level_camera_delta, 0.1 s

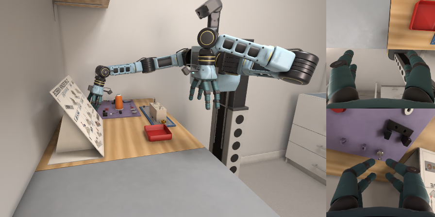R -414 346 1148, -29 94 -19, 56 0 -83, 21, tips 19 -19 131, 19 18 131, -19 19 131, -19 -19 131. L 153 187 725, 0 100 0, -31 0 95, 112, tips 19 66 131, 19 -66 131, -19 -66 131, -19 66 131. Base. Camera 406, 1 29 96, 100 -2 0

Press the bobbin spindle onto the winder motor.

R500514500500500500501t500500500i500500500m500501500r500500500 L500500500500500500500 B500500500
